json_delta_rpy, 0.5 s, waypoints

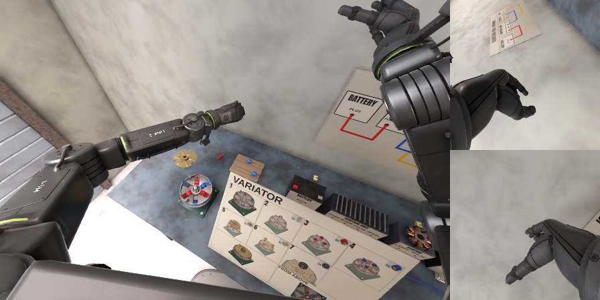R 540 -182 588, 77 61 17, 61 -79 4, 81, tips 13 -10 103, 18 89 104, 3 90 105, -11 90 102, -24 88 86. L 660 31 246, 94 -15 -29, 8 97 -23, 14, tips 12 -20 104, 13 -58 105, 5 -36 62, -8 -34 55, -18 -33 50. Base. Camera 129 9 673, 62 7 -78, 12 -99 0

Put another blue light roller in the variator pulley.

{"right": {"position": {"x": 0.2, "y": -0.3, "z": -0.2}, "rotation": {"roll": 0.0, "pitch": -0.1, "yaw": 0.1}}, "left": {"position": {"x": -27.0, "y": 24.0, "z": -123.5}, "rotation": {"roll": 28.5, "pitch": 25.3, "yaw": 13.2}, "grip": 0.17, "thumb": {"thumb_x": 0.0, "thumb_y": -0.2, "thumb_z": -0.1}, "index": {"index_x": -0.5, "index_y": -0.2, "index_z": -0.3}, "middle": {"middle_x": 0.0, "middle_y": -0.1, "middle_z": 0.2}, "little": {"little_x": 0.1, "little_y": 0.0, "little_z": 0.1}}}
